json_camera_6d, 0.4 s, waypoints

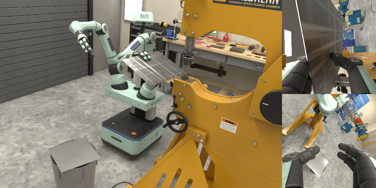R -387 -319 1912, 50 79 -36, -24 -28 -93, 55, tips 0 -40 176, 15 38 178, -15 38 178. L 39 -220 1637, 60 17 -78, 11 95 30, 0, tips 0 12 176, 15 -7 177, -15 -8 177. Camera 1635, 8 -91 -42
{"right": {"position": [-0.387, -0.319, 1.912], "rotation": [0.832, -0.553, -0.054, -0.244, -0.277, -0.930], "gripper": 0.055, "thumb": [0.000, -0.040, 0.176], "index": [0.015, 0.038, 0.178], "middle": [-0.015, 0.038, 0.178]}, "left": {"position": [0.039, -0.220, 1.637], "rotation": [-0.793, 0.264, -0.549, 0.111, 0.949, 0.296], "gripper": 0.000, "thumb": [0.000, 0.012, 0.176], "index": [0.015, -0.007, 0.177], "middle": [-0.015, -0.008, 0.177]}}

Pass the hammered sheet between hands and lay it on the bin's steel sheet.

{"right": {"position": [-0.387, -0.319, 1.912], "rotation": [0.832, -0.552, -0.053, -0.244, -0.278, -0.929], "gripper": 0.056, "thumb": [0.000, -0.040, 0.176], "index": [0.015, 0.038, 0.178], "middle": [-0.015, 0.038, 0.178]}, "left": {"position": [-0.008, -0.210, 1.696], "rotation": [-0.893, 0.222, -0.392, 0.024, 0.892, 0.451], "gripper": 0.000, "thumb": [0.000, -0.014, 0.162], "index": [0.015, 0.008, 0.170], "middle": [-0.015, 0.008, 0.170]}}
